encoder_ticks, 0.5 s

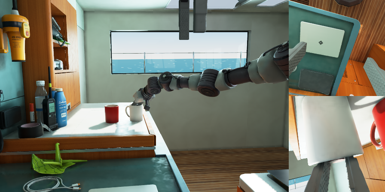R joints 48 64 -19 37 -25 -37 68, 535 -878 1023, 41 -71 -57, 86 51 0, 24. L joints 161 -10 -137 81 -26 76 -163, 443 -52 1324, 0 0 -100, 0 100 0, 104. Torso joints 767. Camera 580 430 1248, -8 -99 -13, -100 8 -1
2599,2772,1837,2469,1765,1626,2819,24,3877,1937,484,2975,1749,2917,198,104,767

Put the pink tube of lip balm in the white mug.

2600,2774,1837,2467,1763,1627,2817,0,3877,1937,483,2975,1749,2917,198,104,767
